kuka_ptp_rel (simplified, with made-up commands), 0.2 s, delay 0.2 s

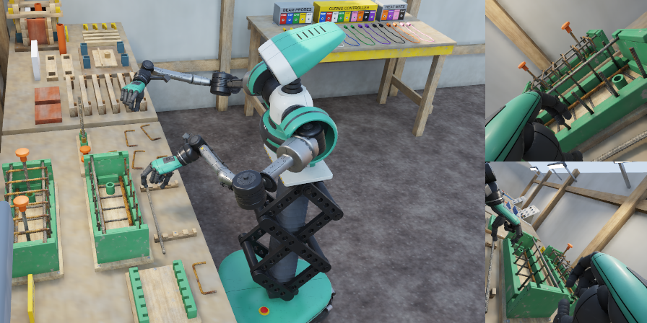R joints 49 54 -23 72 122 -72 -67, 577 -301 239, 25 51 -82, 37 73 57, 9, tips 18 30 106, 18 64 108, 6 43 74, -10 40 66, -21 39 60. L joints 79 36 -90 114 19 -82 88, 534 52 134, 31 3 -95, -95 -6 -31, 48, tips 15 -15 124, 24 -78 125, 7 -78 125, -10 -40 66, -21 -39 60. Torso joints 267. Base. Camera 696 1618 1284, -25 -80 -55, -97 25 7

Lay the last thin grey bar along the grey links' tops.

R: PTP_REL {A1 0.11, A2 -0.10, A3 -0.06, A4 -0.18, A5 -0.05, A6 -0.06, A7 -0.04}
R: GRIP(9.1)
L: PTP_REL {A1 -0.86, A2 -0.23, A3 -0.45, A4 -0.26, A5 -1.07, A6 0.14, A7 0.56}
